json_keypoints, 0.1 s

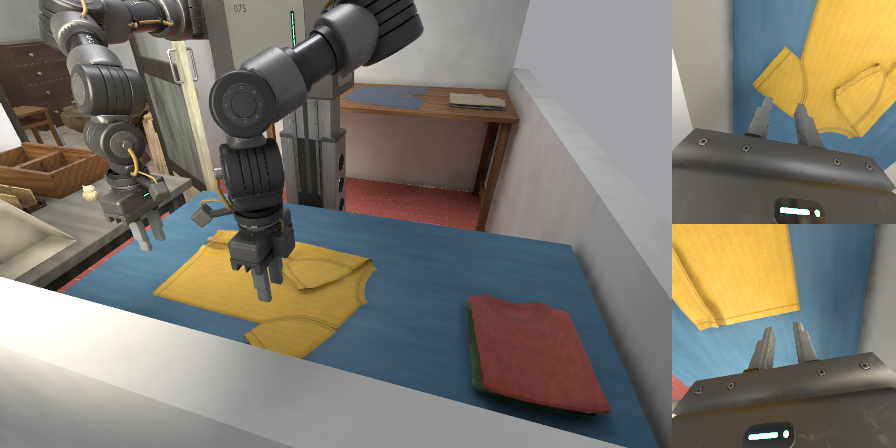R 586 -52 128, -1 -1 -100, 100 4 -1, 26. L 633 246 138, -1 0 -100, -100 -5 1, 32. Base. Camera 988 496 527, -79 -29 -54, -34 94 -1
{"right": {"points": [586.9, -51.0, 248.5, 562.8, -52.7, 128.7, 609.2, -50.8, 128.3]}, "left": {"points": [633.6, 246.6, 257.8, 606.7, 245.1, 138.0, 658.9, 247.5, 137.6]}, "base": [0.0, 0.0, 0.000]}

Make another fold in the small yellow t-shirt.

{"right": {"points": [581.6, -51.1, 252.2, 558.3, -52.8, 132.2, 604.6, -50.8, 132.2]}, "left": {"points": [628.2, 246.5, 261.8, 602.2, 244.9, 141.8, 654.3, 247.3, 141.8]}}
